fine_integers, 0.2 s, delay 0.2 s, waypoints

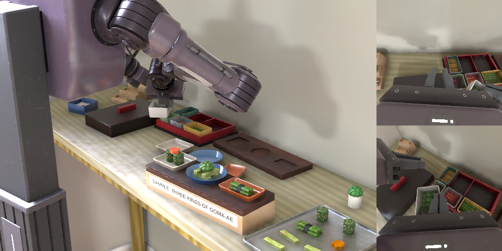R 489 86 107, 57 41 -71, 53 -84 -6, 2. L 559 196 117, 71 -25 -66, -34 -94 0, 17. Base. Camera -832 -1171 733, 70 62 -36, 66 -75 -3
48876,8560,10725,-25852,-7109,-10388,184,55895,19581,11718,27027,-4721,12218,1668,0,0,0

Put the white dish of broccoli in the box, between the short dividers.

52940,6230,10662,-27403,-3389,-11190,0,55884,19591,11722,27089,-4686,12209,1668,24,63,4
